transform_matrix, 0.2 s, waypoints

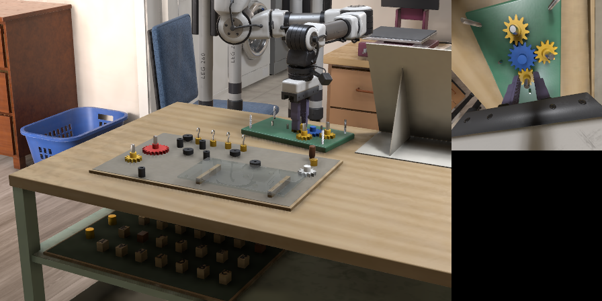R 567 296 39, 1 0 -100, 97 -26 1, 28. Base. Camera 2374 796 604, -88 -34 -32, -36 93 -1
matrix: 0.259 0.966 0.008 0.567 0.966 -0.259 0.002 0.296 0.004 0.007 -1.000 0.039; gripper: 0.028
base: 0.000 0.000 0.000

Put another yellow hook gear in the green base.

matrix: 0.259 0.966 0.007 0.567 0.966 -0.259 0.002 0.296 0.004 0.006 -1.000 0.040
